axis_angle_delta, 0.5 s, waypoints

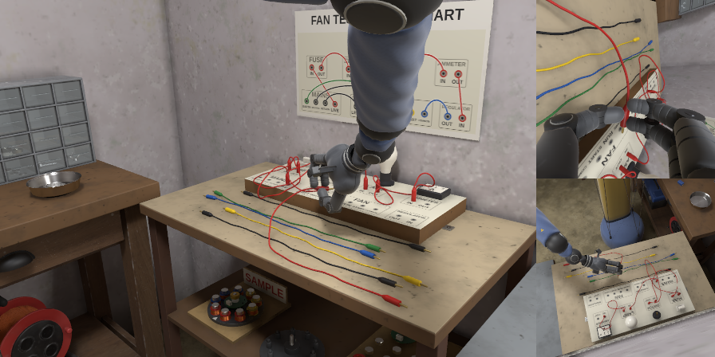R 827 -347 102, 37 71 -60, 37 48 80, 2, tips 0 -14 159, 15 11 160, -15 12 160. Base. Camera -93 -909 496, 75 58 -32, 60 -80 -4

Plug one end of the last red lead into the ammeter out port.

position: 4.8 -8.7 1.0; rotation: 0.60 0.29 -0.75 38.1; gripper: 0.0; thumb: 0.0 1.5 -0.9; index: 0.0 -1.1 -0.6; middle: 0.0 -1.2 -0.6
base: 0.0 0.0 0.0
